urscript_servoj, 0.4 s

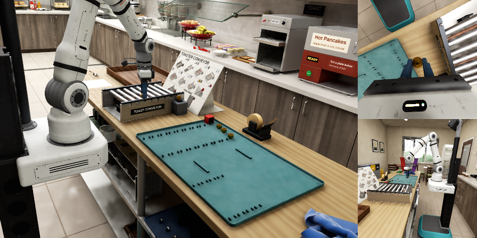R joints -25 15 124 -1 41 -138, 433 171 172, 0 -1 -100, 28 96 0, 26. Torso joints 582. Base. Camera -152 -1054 635, 50 77 -39, 85 -52 6
servoj([-0.4330, 0.2596, 2.1662, -0.0103, 0.7148, -2.4145])
rq_move(194)
set_torso([0.582])
set_base([0.000, 0.000, 0.0000])

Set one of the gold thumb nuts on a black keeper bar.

servoj([-0.6664, 0.2448, 2.1617, -0.0028, 0.7344, -2.8414])
rq_move(254)
set_base([0.000, 0.000, 0.0001])
